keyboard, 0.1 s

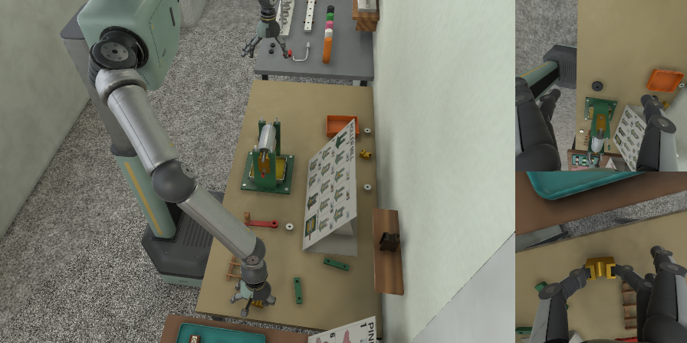R -58 1241 452, 0 100 -1, -95 0 31, 23, tips 0 -22 144, 23 79 145, 0 19 146, -23 77 145. L 0 952 1363, -2 100 -8, 100 1 -7, 124, tips 0 72 146, 23 -102 130, 0 -70 147, -23 -102 130. Base. Camera 1277, -4 78 62, 100 5 0

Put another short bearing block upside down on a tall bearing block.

R> a3 r17 w14 i3 l1 x15 L> a8 r1 s20 k6 q7 j2 x18 thumb 0 -4 0 middle 0 3 0
